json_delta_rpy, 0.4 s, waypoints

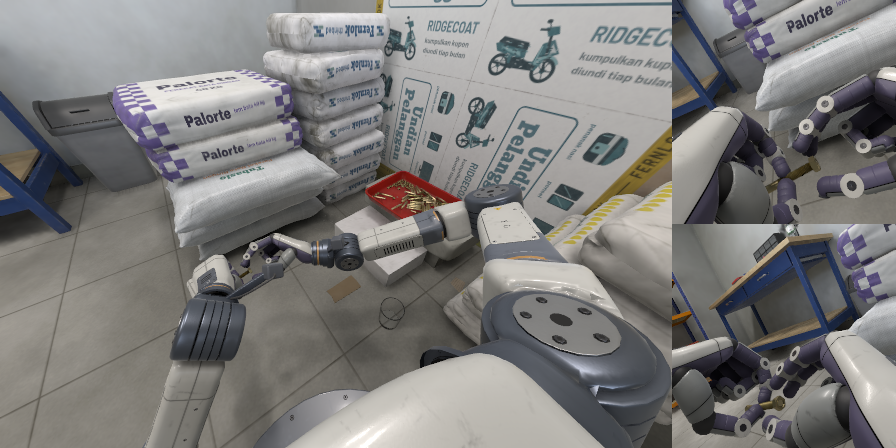R 467 -40 414, -10 96 -25, 90 20 39, 24, tips 15 27 124, 24 66 126, 6 66 125, -10 40 66, -21 39 60. L 471 -2 401, 37 -20 -91, -92 -18 -34, 0, tips 18 -34 107, 20 -50 108, 7 -45 63, -10 -43 56, -22 -41 51. Base. Head -32 44. Camera 120 -43 833, 61 -38 -69, -53 -85 0

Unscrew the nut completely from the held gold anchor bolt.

{"right": {"position": {"x": 0.5, "y": -0.2, "z": 0.7}, "rotation": {"roll": 0.0, "pitch": -0.3, "yaw": 0.0}, "grip": 0.11, "thumb": {"thumb_x": 0.0, "thumb_y": 7.0, "thumb_z": 0.0}, "index": {"index_x": 0.1, "index_y": -9.6, "index_z": 0.1}, "middle": {"middle_x": 0.0, "middle_y": -7.2, "middle_z": 0.1}, "ring": {"ring_x": -0.1, "ring_y": 0.1, "ring_z": 0.1}, "little": {"little_x": -0.4, "little_y": 0.7, "little_z": -0.5}}, "left": {"position": {"x": 0.0, "y": 0.0, "z": -0.2}, "thumb": {"thumb_x": 2.0, "thumb_y": -12.1, "thumb_z": -5.1}, "index": {"index_x": 3.1, "index_y": 13.8, "index_z": -11.7}, "middle": {"middle_x": 0.0, "middle_y": 0.1, "middle_z": -0.4}, "ring": {"ring_x": -0.2, "ring_y": -0.3, "ring_z": -0.2}, "little": {"little_x": 0.6, "little_y": 0.8, "little_z": 0.0}}, "base": {"forward": -0.1, "left": -0.3, "turn_left": -0.1}}
